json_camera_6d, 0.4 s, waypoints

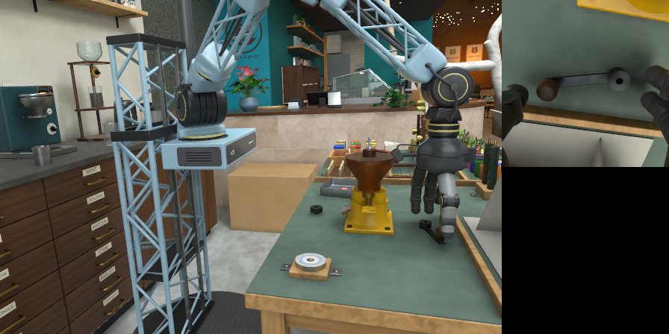R 412 107 823, 4 98 20, 21 -21 96, 125, tips 0 -75 176, 30 71 179, 0 73 178, -30 114 166. Camera 349, -6 -98 -21
{"arm": {"position": [0.412, 0.107, 0.823], "rotation": [-0.976, -0.007, 0.216, 0.212, -0.206, 0.955], "gripper": 0.125, "thumb": [0.000, -0.075, 0.176], "index": [0.030, 0.071, 0.179], "middle": [0.000, 0.073, 0.178], "ring": [-0.030, 0.114, 0.166]}}

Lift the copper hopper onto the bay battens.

{"arm": {"position": [0.370, 0.023, 0.833], "rotation": [-0.832, -0.086, 0.548, 0.553, -0.203, 0.808], "gripper": 0.130, "thumb": [0.000, -0.079, 0.176], "index": [0.030, 0.075, 0.179], "middle": [0.000, 0.075, 0.178], "ring": [-0.030, 0.124, 0.157]}}
